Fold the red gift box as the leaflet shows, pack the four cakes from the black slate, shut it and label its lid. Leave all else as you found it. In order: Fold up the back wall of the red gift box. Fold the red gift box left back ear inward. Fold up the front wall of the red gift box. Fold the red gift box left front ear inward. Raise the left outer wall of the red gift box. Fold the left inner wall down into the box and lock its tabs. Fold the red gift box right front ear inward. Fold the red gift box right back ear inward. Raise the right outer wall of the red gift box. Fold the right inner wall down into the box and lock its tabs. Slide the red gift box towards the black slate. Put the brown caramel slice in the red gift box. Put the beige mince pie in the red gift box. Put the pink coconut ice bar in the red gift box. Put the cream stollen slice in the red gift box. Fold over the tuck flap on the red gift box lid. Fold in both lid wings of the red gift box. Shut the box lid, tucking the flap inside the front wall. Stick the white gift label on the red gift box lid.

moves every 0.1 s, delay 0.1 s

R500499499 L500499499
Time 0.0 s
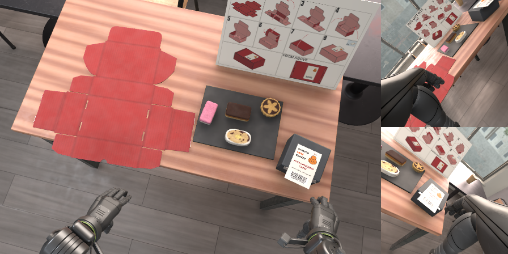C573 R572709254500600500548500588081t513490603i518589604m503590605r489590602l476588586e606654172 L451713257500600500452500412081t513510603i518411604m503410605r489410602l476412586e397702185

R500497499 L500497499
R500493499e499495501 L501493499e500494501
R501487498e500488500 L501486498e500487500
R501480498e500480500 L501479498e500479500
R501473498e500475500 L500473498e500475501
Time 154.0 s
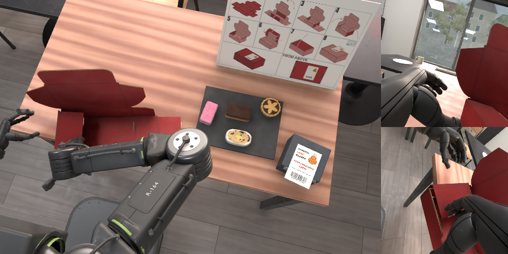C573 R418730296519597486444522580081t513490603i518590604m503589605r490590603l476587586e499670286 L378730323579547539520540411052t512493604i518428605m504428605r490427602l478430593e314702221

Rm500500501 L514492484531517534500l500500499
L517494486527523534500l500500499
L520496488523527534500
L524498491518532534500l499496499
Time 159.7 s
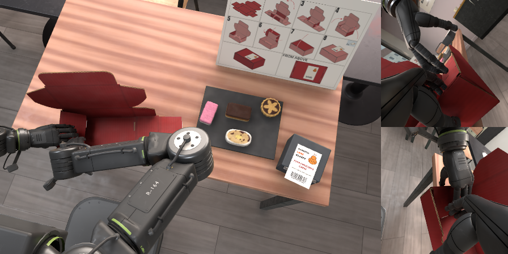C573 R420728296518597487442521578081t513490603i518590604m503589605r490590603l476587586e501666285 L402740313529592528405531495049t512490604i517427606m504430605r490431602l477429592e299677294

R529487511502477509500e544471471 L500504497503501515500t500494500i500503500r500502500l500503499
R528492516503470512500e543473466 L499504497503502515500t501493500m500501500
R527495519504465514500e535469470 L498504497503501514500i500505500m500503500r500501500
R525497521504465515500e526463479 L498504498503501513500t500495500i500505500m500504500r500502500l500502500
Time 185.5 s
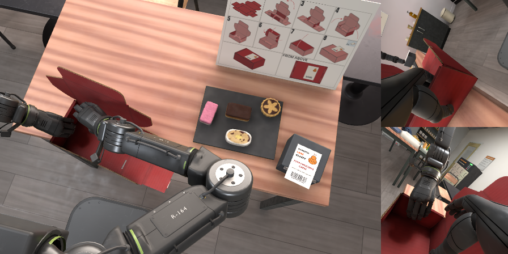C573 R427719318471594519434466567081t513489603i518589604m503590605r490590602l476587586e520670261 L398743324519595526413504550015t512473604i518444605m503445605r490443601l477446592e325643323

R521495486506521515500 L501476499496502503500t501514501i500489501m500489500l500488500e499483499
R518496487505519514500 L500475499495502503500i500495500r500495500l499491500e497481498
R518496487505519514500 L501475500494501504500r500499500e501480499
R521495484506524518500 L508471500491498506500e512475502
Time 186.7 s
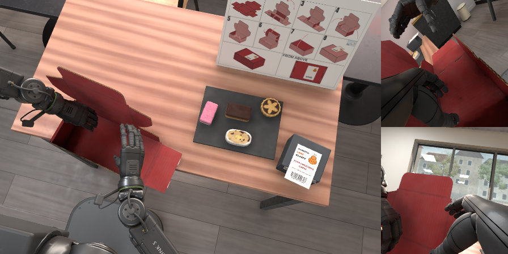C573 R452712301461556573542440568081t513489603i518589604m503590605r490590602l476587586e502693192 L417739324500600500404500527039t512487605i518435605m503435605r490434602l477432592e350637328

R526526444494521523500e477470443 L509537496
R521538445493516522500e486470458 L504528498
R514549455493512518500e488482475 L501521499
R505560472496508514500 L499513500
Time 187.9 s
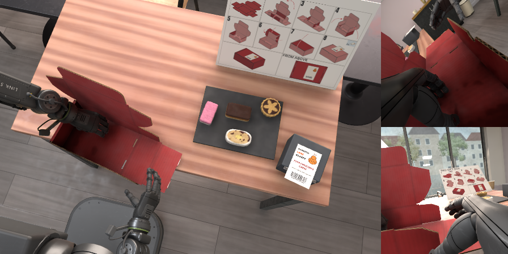C573 R460738281463550578574464558081t513489603i518589604m503590605r490590602l476587586e492690178 L420749323500600500403500525040t512488604i518435605m503436605r490434602l477432592e353647329

R510502523497500506500 Li500498501
R514503535495500508500 Lt501497500
R514504540494500509500
R508504541494499510500 Li500498501
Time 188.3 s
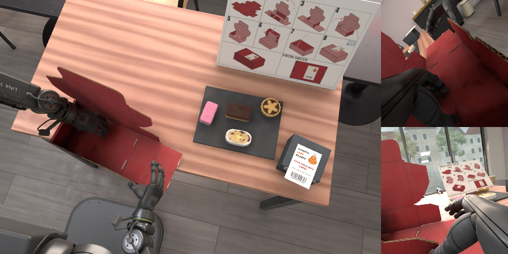C573 R463740290459550576576473559081t513489603i518589604m503590605r490590602l476587586e492694182 L420749323500600500403500525040t512488604i518435605m503435605r490434602l477432592e353647329

R500504541495498510500 Lm500497501
R490503538495498509500
R480503534495498507500t500502500e503520532
R472503527495497506500t500502501e501518530 Li500497501m500496501
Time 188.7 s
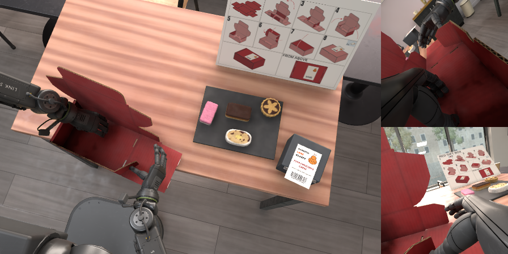C573 R461741302452549572577484562081t512488603i518589604m503590605r490590602l476587586e492701191 L420749323501600500403501525040t512488604i518435605m503435605r490434602l477432592e352647328

R468503522495497505500t501503501e498516527 Lt501496501
R480503511496495505500e504506517
R501502500497494504500e516493506
R524502488497492503500
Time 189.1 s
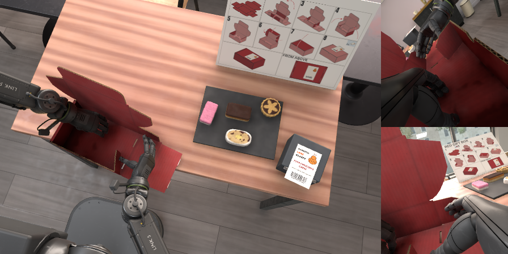C573 R454742307446550568574491566081t512491604i518589604m503590605r490590602l476587586e494703198 L420749323500600500403500525040t513487605i518435606m504434605r490434602l477432592e353647329

R540502481497489503500e527470481 Li499497500m500498501
R542500475497483503500t501499500e524466476
R536497473497477502500t500498499
R530497488498474501500 Lt501497499m500498501
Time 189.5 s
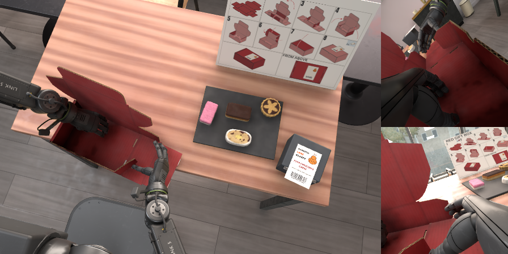C573 R466742299433550555562496578081t513490604i518589604m503590605r490590602l476587586e502693192 L420749323500600500403500525040t512487605i518435605m503434605r490434602l477432592e353647329

R527498511499475501500
R520500530500479500500 Lm500499501
R510500537500482500500
R495500529500487500500 Lt501496500
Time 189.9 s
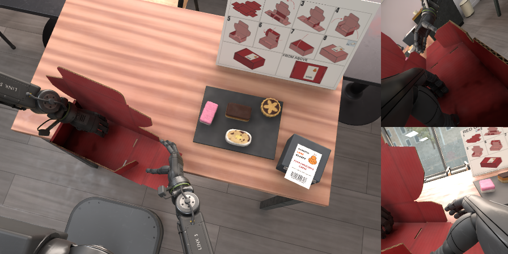C573 R472742304421549536539497592081t513489603i518589604m503590605r490590602l476587586e511690202 L420749323501600500403501525040t512488604i518435605m503434605r490434602l477432592e352647328

R482500517500491499500
R476501501500495499500
R474500488 Lt501495500
R474500483500500500500
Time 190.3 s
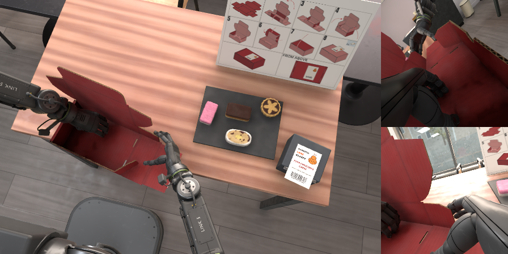C573 R466742306419550529532496595081t513489603i518589604m503590605r490590602l476587586e514690207 L420749323501600500403501525040t512488604i518435605m503434605r490434602l477432592e352647329

R472500484499503500500 Li500496500
R470501491499505499500
R468501498499505498500e503501511
R467500505498505495500e508500525 Li500495501
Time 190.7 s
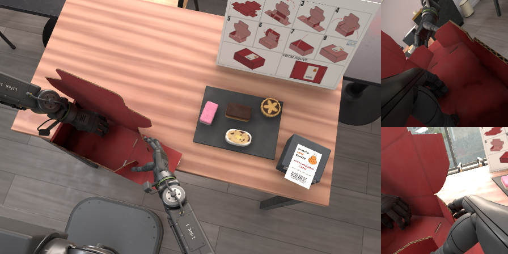C573 R457742302420551533536496593081t513489603i517591603m503590605r490590602l476587586e514690207 L420749323500600500403500525040t513488604i518435605m503434605r490434602l477432592e353647329

R468499509496503491500i501497501e512497537 Lt501494500
R471499512495502488500e512497543
R473500513494501488500
R473501514494500488500i502497501
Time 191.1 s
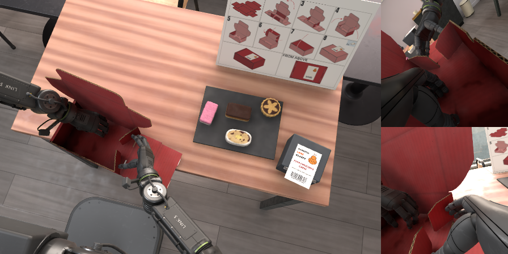C573 R447742306428560533539496592081t511489603i517588604m503590605r490590602l476587586e517690219 L420749323500600500403500525040t513487604i518435605m503434605r490434602l477432592e352647328

R472501515494500489500t503501501i501497501
R476500512496499491500i501497501 Lt501494500m500499501
R481500507497499494500t503500500i501497501
R489500501i500502500 Lm500500501
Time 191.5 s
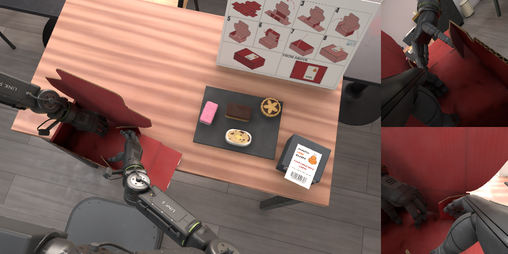C573 R440742309434569530539497592081t513491604i518584605m503589605r490590602l476587586e515693228 L420749323500600500403500525040t513487604i518435605m503434605r490434602l477432592e353647329

R497500495499500498500i499504499 Li499495500
R513498489 Lt501494500
R531496483i499502499
R544494478501500500500i500504499e526463475 Lm500501501
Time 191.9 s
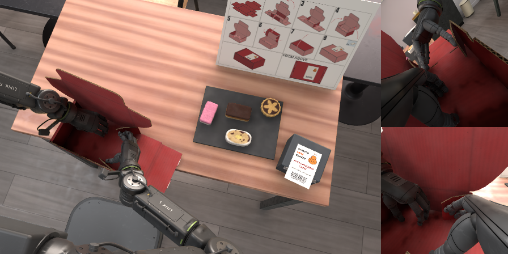C573 R442742306436571529539497592081t514491603i517585605m503590605r490590602l476587586e516691226 L420749323500600500403500525040t513487605i517434605m504433605r490434602l477432592e353647329

R549493474502499499500t500499499i500505498
R545491466507499495500 Li500496501
R539489457514498490500t499499500
R531486446521496485500t500499500i501500500 Li500496501
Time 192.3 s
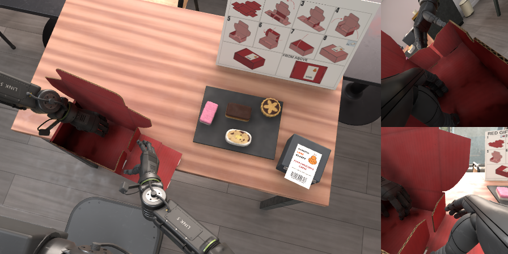C573 R458739296439572534538489592081t514490603i517590604m503590605r490590602l476587586e524677214 L420749323500600500403500525040t513487605i517434605m504434605r490434602l477432592e353647329

R525483439526494482500i500499500
R515484449523494486500t499500500 Lm499501501
R506489469 Li500496500
hold
